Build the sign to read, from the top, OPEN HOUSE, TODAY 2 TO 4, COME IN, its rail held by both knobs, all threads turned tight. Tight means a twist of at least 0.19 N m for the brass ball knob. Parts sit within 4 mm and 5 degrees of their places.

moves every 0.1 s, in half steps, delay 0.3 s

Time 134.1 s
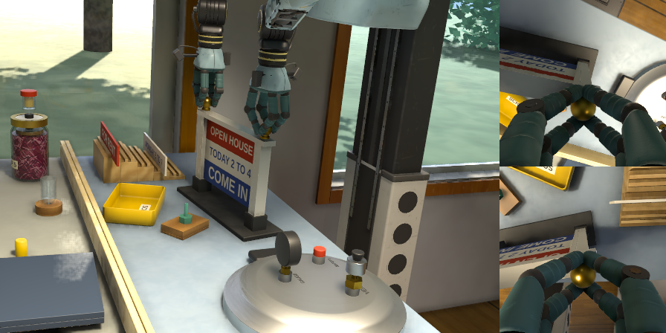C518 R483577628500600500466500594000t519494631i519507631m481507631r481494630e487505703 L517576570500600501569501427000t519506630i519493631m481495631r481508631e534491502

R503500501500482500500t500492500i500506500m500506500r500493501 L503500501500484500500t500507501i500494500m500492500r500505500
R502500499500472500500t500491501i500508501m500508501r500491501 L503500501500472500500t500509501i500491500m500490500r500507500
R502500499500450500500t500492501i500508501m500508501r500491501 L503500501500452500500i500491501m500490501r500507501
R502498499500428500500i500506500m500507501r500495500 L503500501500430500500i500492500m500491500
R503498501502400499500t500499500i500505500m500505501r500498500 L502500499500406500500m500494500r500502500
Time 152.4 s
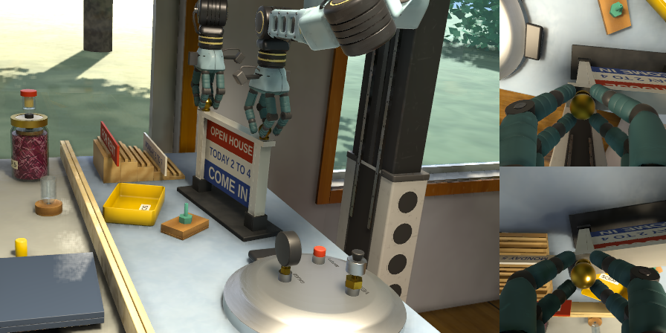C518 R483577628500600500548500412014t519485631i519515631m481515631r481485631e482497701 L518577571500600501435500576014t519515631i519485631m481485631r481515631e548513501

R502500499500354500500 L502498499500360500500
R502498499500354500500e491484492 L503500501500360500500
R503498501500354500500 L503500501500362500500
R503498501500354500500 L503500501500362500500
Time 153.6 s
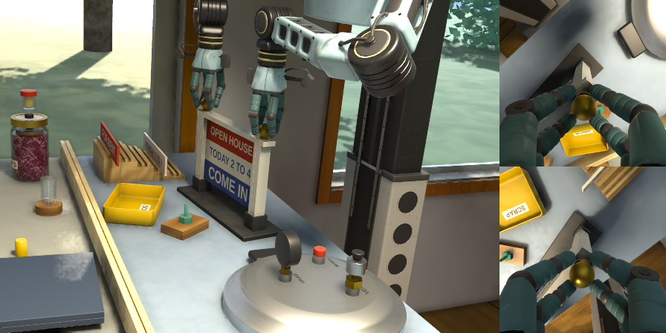C518 R483577628500600500531500595014t519485631i519515631m481515631r481485631e479491698 L518577571500600501479501402014t519515631i519485631m481485631r481515631e560529507

hold
hold
R503500501500506500500t500504500i500495500m500495500r500505500 L504500500500506500500t500495500i500505500m500504500r500495500
R503500501500512500500 L504500500498512501500
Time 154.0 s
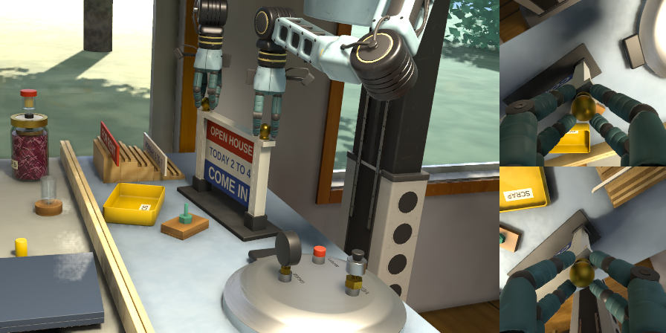C518 R483577628500600500514500599014t519485631i519515631m481515631r481485631e478490698 L517577570500600501494501400014t519515631i519485631m481485631r481515631e561530508

R503500501500524500500t500504500i500494500r500505500e497496495 L503500501498522501500t500495500m500504500r500495500
R502498499500538500500t500504500i500494500m500495500r500505500 L503498501500536500500t500495500i500505500m500504500r500495500
R502498499501564502500t500504500i500494500m500495500r500505500 L503498501500560500500t500495500i500505500m500504500r500495500
R503500501501590502500t500505500i500495500m500495500r500505500 L502500499500586500500t500495500m500504500r500495500
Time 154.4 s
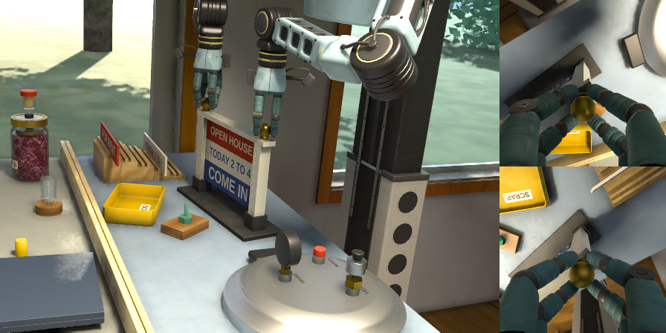C518 R483577628500600500518500598007t519488631i519512631m481512631r481488631e478491698 L518577570500600500491500400006t519511631i519489631m481488631r481512631e561530508

R503500501500612500500t500505500m500495500r500505500 L502500499500608500500i500505500m500504500r500500499
R503500501500628500500t500502499i500496498m500497498r500503498 L502500499500622500500m500505501
R503500501500636500500t500505498i500490496m500492497r500508497 L503500501500628500500t500497498i500506497m500503498r500494497
R503500501500640500500t500505497m500491496r500509496 L503500501500632500500t499495497i500508496m500505497r500490497
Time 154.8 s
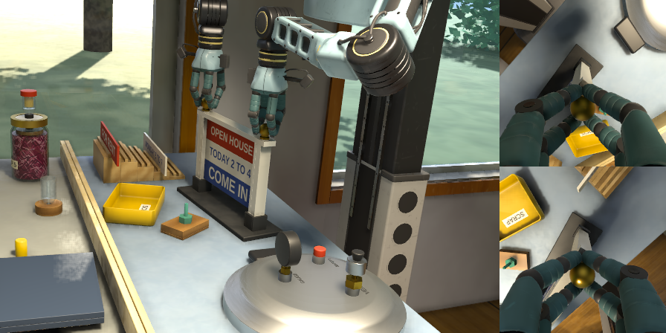C518 R483577628500600501552500585000t519492631i519507632m481508631r481493631e478491698 L518577570500600500457500410000t519506631i519492632m481492631r481508632e559528506

R502500499501640502500r500508497e504512502 L503500501500634500500t499494497
R503498501499640503500 L503498501500634500500r500491497
R503498501501640502500 L504498500500634500500
R503498501498642501500 L504498500500634500500
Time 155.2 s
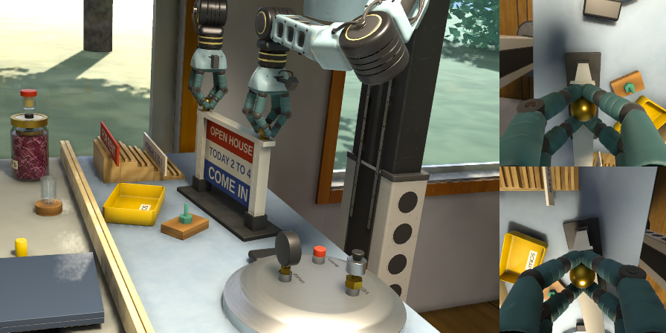C518 R483577628500600500596500528000t519493631i519505631m481507631r481495631e480494699 L518577570500600500409500459000t519505631i519493631m481494631r481507631e555523504

R503500501498642501500 L504498500500634500500
R503500501498642501500e505508504 L502498499500634500500
R503498501500642500500 L502498499500634500500e473460493
R503498501500640500500 L502498499501634502500
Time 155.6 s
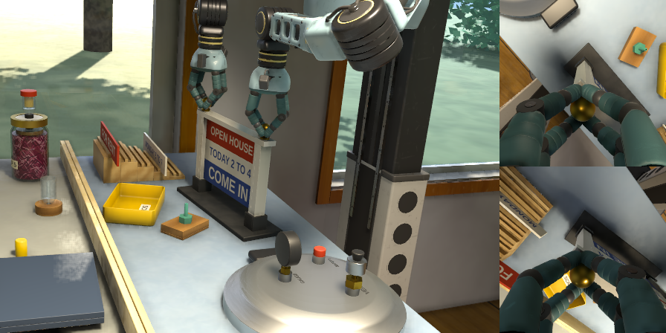C518 R483577628500600500588500453000t519493631i519505631m481507631r481495631e481496700 L518577571500600500405500531000t519505631i519493631m481493631r481507631e551518502

R502498499500640500500 L502498499501634502500
R502500499500640500500 L503498501501634502500
R504498500498642501500 L503498501498634501500
R504498500498642501500 L503498501500634500500
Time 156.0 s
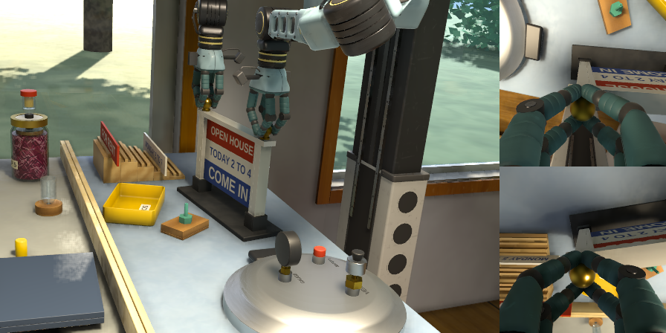C518 R483577628500600501530501405000t519493631i519505631m481507631r481495631e482497700 L518577570500600500451500587000t519505631i519493631m481493631r481506631e547512501

R503498501500642500500 L502498499500634500500
R503498501500642500500 L502498499500634500500
R503498501500640500500e505508504 L502498499500634500500
R503498501501640502500 L503498501500634500500
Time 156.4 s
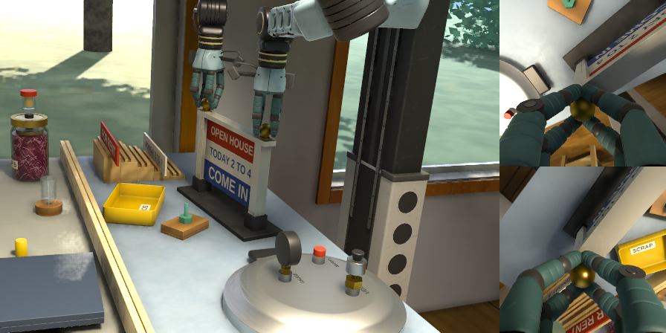C518 R483577628500600500454500411000t519493631i519505631m481507631r481495631e483500701 L518577571500600500522500598000t519505631i519493631m481493631r481506631e544507500

R503498501501640502500 L503498501500634500500
R503500501499642503500 L503498501500634500500
R503500501499642503500 L502498499500634500500e478460506
R503498501498642501500 L503498498500632500500
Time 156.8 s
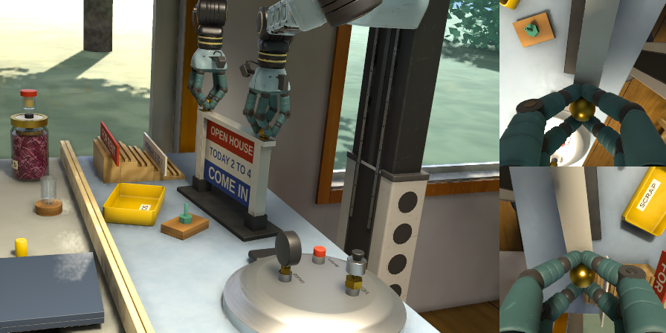C518 R483577628500600501405500469000t519493631i519505631m481507631r481495631e484502702 L518577571500600500582500557000t519505631i519493631m481493631r481506631e540502500

R503498501500642500500e504510500 L503498501500634500500
R502498499500638500500 L503498501500630500500
R502500499500624500500 L503498501500616500500
R502498499501602502500 L502498499500596500500
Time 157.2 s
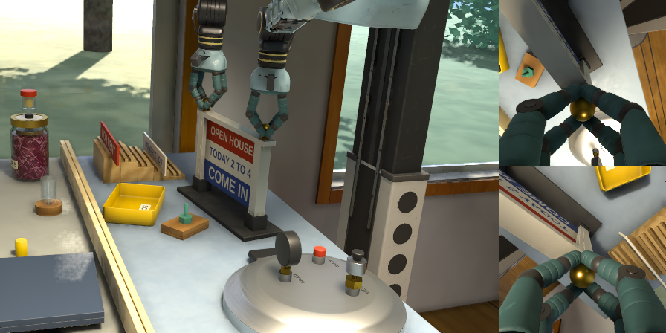C518 R483577629500600500410500545000t519493631i519505631m481507631r481495631e486504702 L518577570500600500599500487000t519505631i519493631m481493631r481506631e537496501

R504498500501568502500 L502498499500564500500
Lt500496499i500507497m500505498r500494498
L503498501500514500500t500497499i500506497m500504498
hold
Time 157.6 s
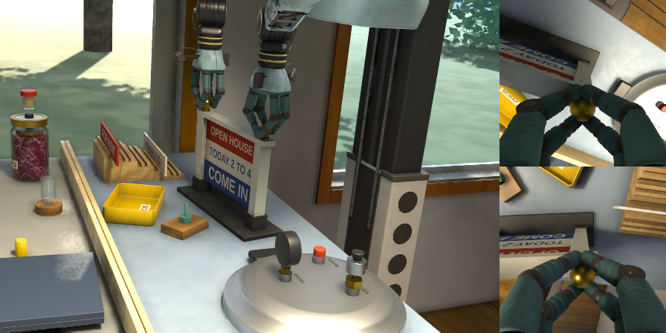C518 R483577628500600501456500590000t519492631i519505631m481507631r481495631e486506703 L517577571500600500573500432000t519505631i519492631m481493631r481506631e534491503

hold
hold
R503498501500492500500t500505498m500492497 L504500500500492500500r500495498
R503498501500482500500t500502499i500497498m500496498r500503498 L504500500500482500500t499500499i500503498m500502499r500498498
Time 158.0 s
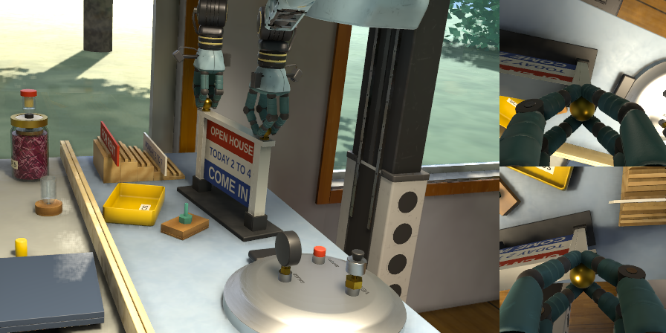C518 R483577628500600501466499594000t519493631i519505631m481507631r481495631e487506703 L517577570500600500566500425000t519505631i519492631m481492631r481506631e533490503

R503498501500460500500t500497500i500505499m500503499r500496499 L503498501500460500500t499506500i500497499m500497500r500504499
R502500499500434500500t500493500i500510500m500508500r500491500 L502498499500434500500t500510500i500493500m500493500r500509500
R502500499500406500500t500493500m500508500e492488498 L502498499500406500500t500509500i500493500m500493500r500509500
R502498499500382500500i500509500m500507500r500492500 L503498498500382500500t500508500r500508500
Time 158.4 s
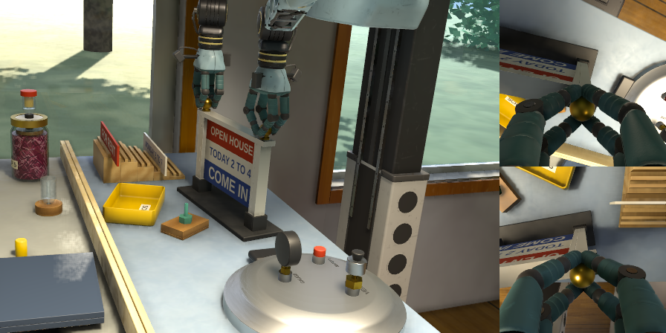C518 R483577628500600501463499593000t519492631i519505631m481507631r481494631e487506703 L518577571500600500569500427000t519505631i519492631m481492631r481506631e534490503

R503498501500368500500i500504500m500503500r500496500 L504500500500368500500t500503500r500504500
R503498501500360500500 L502500499500360500500t500501500r500501500
R503498501499358498500 L502500499500358500500t500499500
R502498499500358500500e490484494 L502500499501358502500
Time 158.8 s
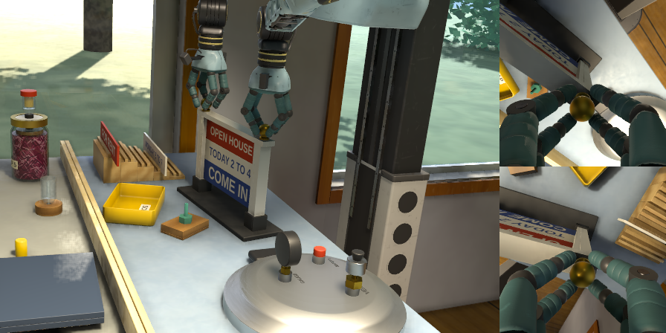C518 R483577628500600501420499560013t519485631i519515631m481515631r481485631e486505702 L518577571500600500596500473014t519516631i519486631m481485631r481515631e535494502

R502500499502358499500 L503500501501358502500
R502500499502356499500r500501500 L504500500500356500500
R503500501502356499500 L503500501500356500500
R503498501500356500500 L502500499500356500500
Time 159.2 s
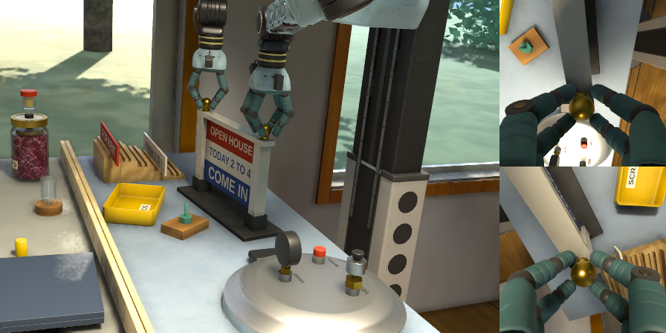C518 R483577628500600500401500487015t519485631i519516631m481515631r481484631e485503702 L518577571500600500588500548015t519516631i519485631m481485631r481516631e539500501

R503498501500358500500e491484496 L502500499500358500500
R503498501500358500500 L502498499500358500500e519528501
R502498499502358499500 L504498500500358500500
R502498499502356499500 L503498501500356500500
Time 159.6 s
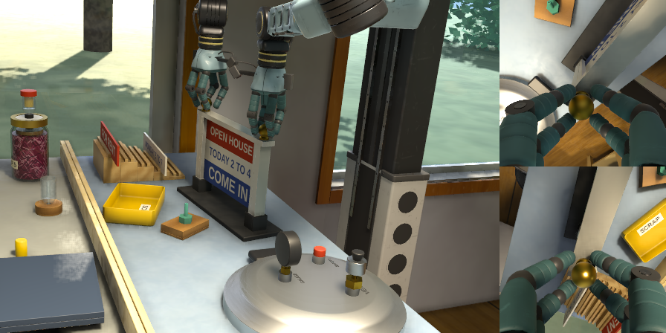C518 R483577628500600500432500426015t519485631i519516631m481515631r481485631e484501702 L518577571500600501536499593014t519516631i519485631m481485631r481516631e543506500

R502500499502356499500 L503500501500356500500
R502500499500356500500 L503500501500356500500
R503500501500358500500 L502500499500358500500
R503498501500358500500e492484493 L503500498500358500500
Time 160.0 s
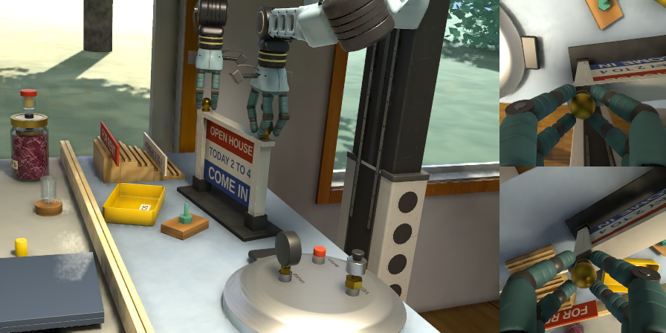C518 R483577628500600500504500400015t519485631i519516631m481515631r481485631e482498701 L518577571500600501460499592014t519516631i519485631m481485631r481516631e546511500

R503498501502358499500 L502500499500358500500
R502498499502356499500 L503500501500358500500
R502498499500356500500 L503500501499356498500
R502500499500360500500 L503500501499360498500
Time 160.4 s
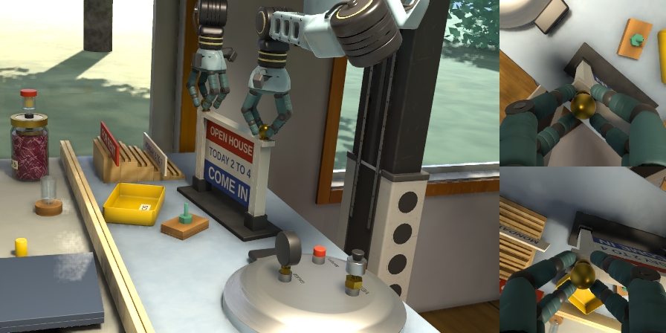C518 R483577628500600500580500440015t519485631i519516631m481515631r481485631e482497700 L518577570500600501404499527014t519516631i519485631m481485631r481516631e550517501

R503498501500376500500e492484493 L503500501500374500500
R503500501500396500500 L504500500500396500500
R503498501500432500500 L504500500500432500500
L502500499500464500500
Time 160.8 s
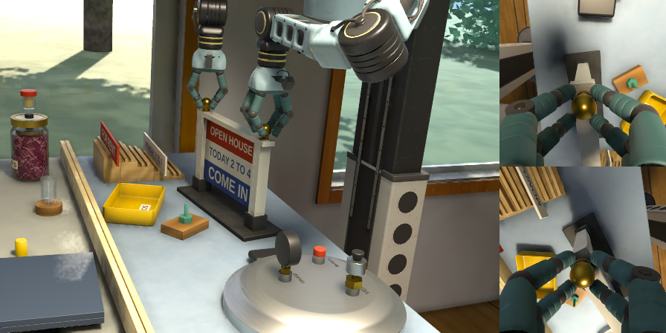C518 R483577628500600500600500505015t519485631i519516631m481515631r481485631e480494699 L517577571500600500409500459014t519516631i519485631m481485631r481516631e554523504

R503498501500486500500
hold
hold
hold
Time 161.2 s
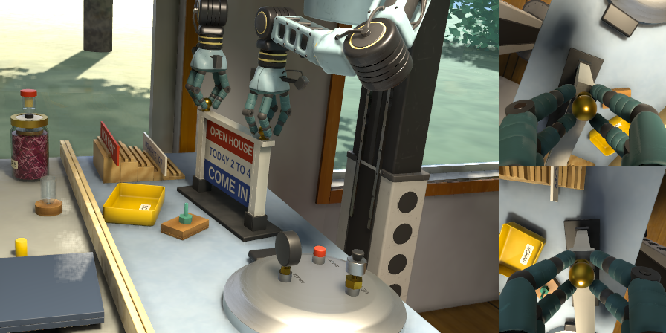C518 R483577628500600500587500549015t519485631i519516631m481515631r481485631e479493699 L518577570500600500437500422014t519516631i519485631m481485631r481516631e557526505

R502500499500506500500t500504500i500495500m500496500r500504500 L504498500500506500500t500495500i500504500m500504500r500496500
R502500499500512500500 L504498500500512500500
R502500499500524500500t500504500i500495500m500495500r500505500 L503500501500524500500t500495500i500504500m500504500
R503500501501538502500t500504500i500495500m500495500r500505500 L503500501500538500500t500495500i500504500m500504500r500496500
R503500501501562502500t500504500i500495500m500495500r500505500 L503500501500564500500t500495500i500504500m500504500r500496500
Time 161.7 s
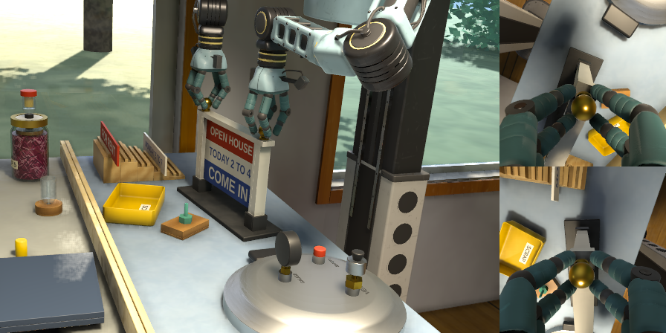C518 R483577629500600500587500550014t519485631i519516631m481515631r481485631e479493699 L517577570500600500438500422014t519515631i519485631m481485631r481516631e557526505

R504498500500586500500t500504500i500495500m500495500r500505500 L502498499500588500500t500495500i500504500m500504500r500496500e479470487
R503498501500610500500t500505500i500495500m500495500r500499500 L503500501500612500500t499500500i500505500m500504500r500496500
R503500501500624500500t500501500i500497499m500497499r500502499 L502500499501626502500t500501500i500500501m500504500r500501500
R501500502500634500500t500505498i500493497m500492497r500507497 L503500501500634500500t500498499i500503499m500502499r500497499
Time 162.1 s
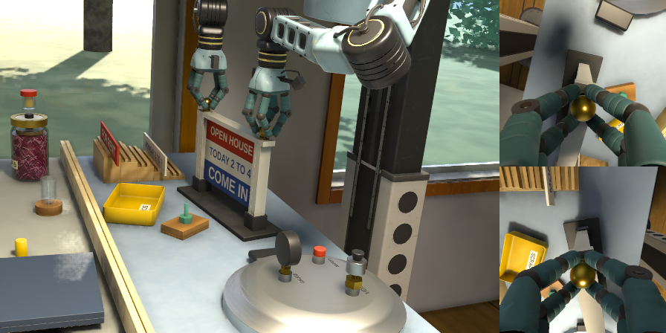C518 R483577628500600500595500532002t519491631i519509631m481509631r481491631e480493699 L518577570500600500424500435002t519508631i519490631m481490631r481511631e556525505

R503500501500636500500i500492496m500492496r500508497 L503500501500638500500t500494498i500507497m500505498r500493497
R503498501499638503500i500493497e504508502 L503498501500638500500r500492497
R503498501499638503500 L503498501500640500500m500504498
R503498501500638500500i500496498m500494497r500504498 L503498501501640502500
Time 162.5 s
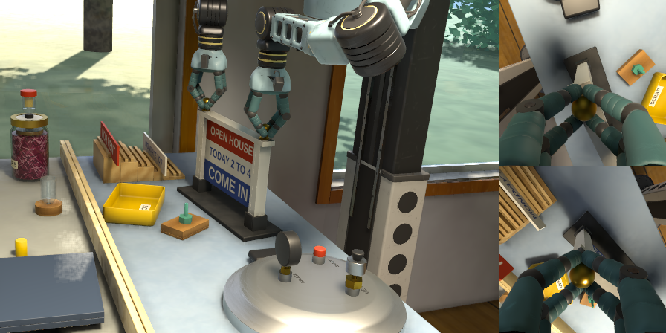C518 R483577628500600501598500479000t519492632i519506631m481507632r481493631e481495700 L518577570500600500401500485000t519507631i519492632m481493631r481511631e552519502

R503498501500638500500 L502498499501640502500
R502498499500638500500r500504499 L502498499500638500500
R502498499498638501500i500495498 L503498501500638500500i500506497m500503499r500495498
R503498501498640501500 L503498501500640500500t499498499i500505497m500502499r500496498
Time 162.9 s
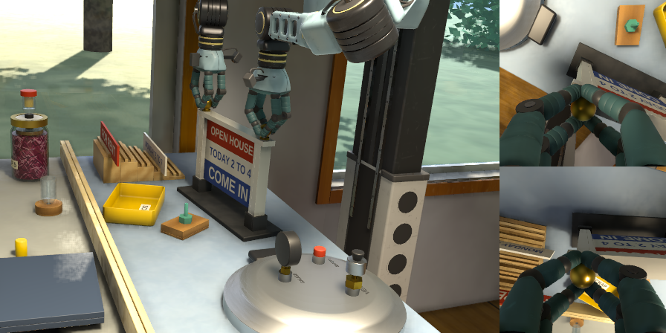C518 R483577628500600500549501413000t519493631i519505631m481508631r481495630e482497700 L518577570500600500424500566000t519505631i519492631m481495630r481508631e548514501

R503498501498640501500e505506504 L503498501500640500500t499498499
R503498501500638500500m500492497 L503498501500640500500e474460499
R502498499500638500500m500493497 L503498501500640500500i500506498
R502498499500638500500 L502498499500640500500
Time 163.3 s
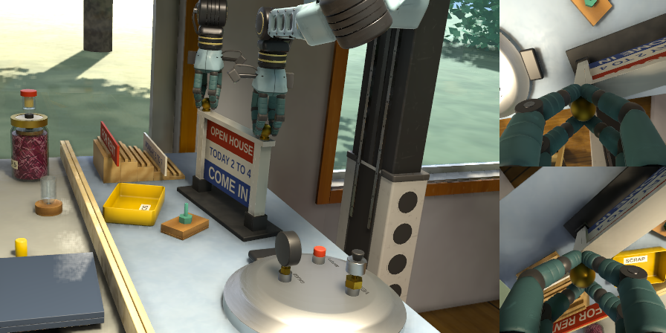C518 R483577628500600500475500403000t519493631i519505631m481508631r481495631e483500701 L518577570500600500491500600000t519504630i519492631m481495630r481508631e545509500

R503500501501638502500m500492497r500504498 L502498499500640500500
R503500501501638502500m500493497 L503498501500640500500
R503500501501638502500 L503498501500640500500
R503498501499638503500m500492497 L503498501500640500500
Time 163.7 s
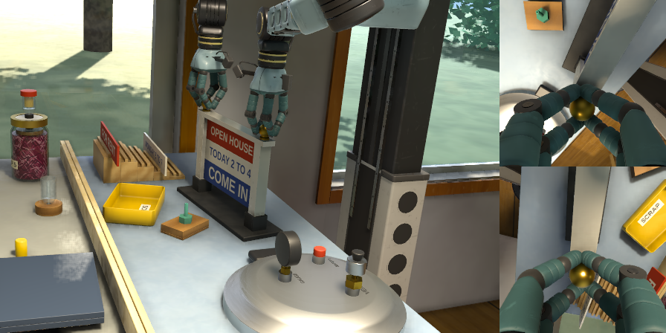C518 R483577628500600500415500447000t519493631i519505631m481508631r481496631e484501702 L518577570500600500563500578000t519504630i519491631m481496630r481508630e541503500

R503498501498638501500m500493497e506508503 L503498501500640500500
R503498501498638501500 L503498501500640500500
R503498501498636501500 L503498501500636500500t499498499i500507497r500494498
R503498501500622500500 L503498501500622500500m500502499
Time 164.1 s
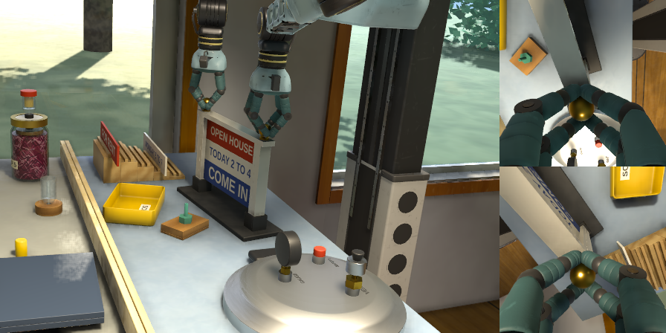C518 R483577628500600501402500520000t519493631i519505631m481508631r481495631e485504702 L518577570500600500599500512000t519504630i519491632m481496629r481509631e537498501

R502498499500600500500m500492497 L503498501500602500500t500497499i500508497
R502498499501566502500m500493498 L503498501500568500500r500494498
R502498499501536502500
L503498501
